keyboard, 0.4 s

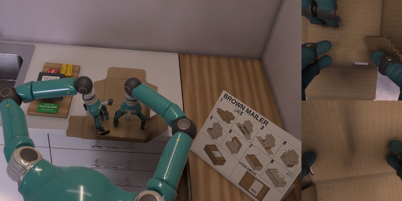R 28 1317 1204, -1 100 0, -99 -1 12, 100, tips 0 -59 145, 12 58 146, -12 58 146. L -86 1286 1172, 34 94 0, -1 1 -100, 54, tips 0 36 145, 12 -36 147, -12 -36 147. Base. Camera 2246, 6 69 72, 100 -9 0

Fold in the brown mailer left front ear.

L> a9 r26 w21
